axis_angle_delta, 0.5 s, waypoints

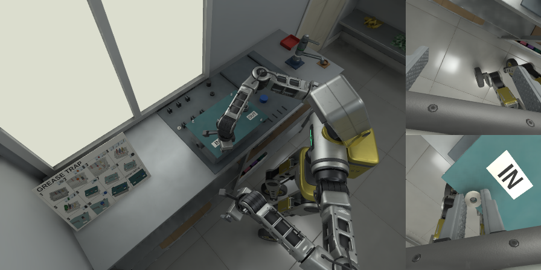R 453 15 188, 0 0 -100, 37 -93 0, 20. L 381 291 262, 24 -19 -95, -43 -90 7, 110. Base. Camera 458 564 1219, 9 -50 -86, -98 -19 1

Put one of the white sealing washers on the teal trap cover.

right position: 0.0 0.0 -0.9; rotation: 0.36 0.44 0.82 0.3; gripper: 1.5
left position: 0.0 0.1 0.1; rotation: 0.40 0.27 0.88 0.6
base: 0.0 0.0 0.0
